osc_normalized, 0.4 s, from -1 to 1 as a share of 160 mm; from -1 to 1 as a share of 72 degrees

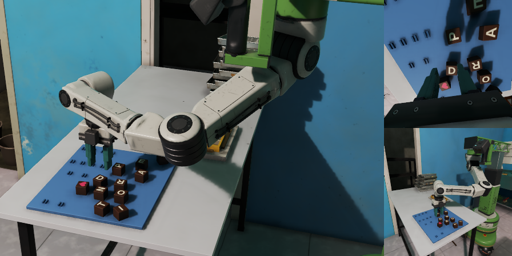R 810 109 77, 0 -1 -100, -100 9 0, 40. Base. Camera 289 1256 811, 20 -87 -45, -97 -24 4

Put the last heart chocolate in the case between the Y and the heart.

[0.140, 0.310, -0.095, 0.001, 0.003, 0.135, 0.14, 0.000, 0.000, 0.000]
